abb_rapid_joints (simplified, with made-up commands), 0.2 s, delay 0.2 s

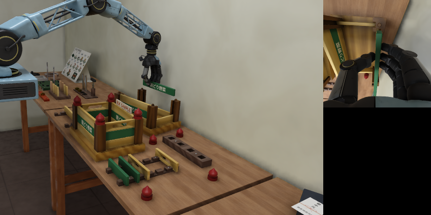R joints -20 63 -10 54 10 61 1, 932 245 233, 4 1 -100, 98 18 4, 7, tips 0 -15 174, 30 16 178, 0 16 178, -30 16 178. Torso joints 666. Base. Camera -97 -1284 648, 57 77 -30, 82 -57 7
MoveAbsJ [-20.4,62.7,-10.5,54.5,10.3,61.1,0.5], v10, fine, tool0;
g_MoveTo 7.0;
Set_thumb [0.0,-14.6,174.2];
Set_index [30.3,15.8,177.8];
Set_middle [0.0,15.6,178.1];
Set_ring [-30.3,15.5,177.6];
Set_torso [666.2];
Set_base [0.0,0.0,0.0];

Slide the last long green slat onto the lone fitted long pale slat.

MoveAbsJ [-20.3,64.2,-10.4,53.7,10.2,60.9,0.6], v40, fine, tool0;
g_MoveTo 0.0;
Set_thumb [0.0,3.9,165.5];
Set_index [30.3,2.2,172.2];
Set_middle [0.0,2.1,172.8];
Set_ring [-30.3,4.0,173.1];
Set_base [0.1,0.0,0.0];
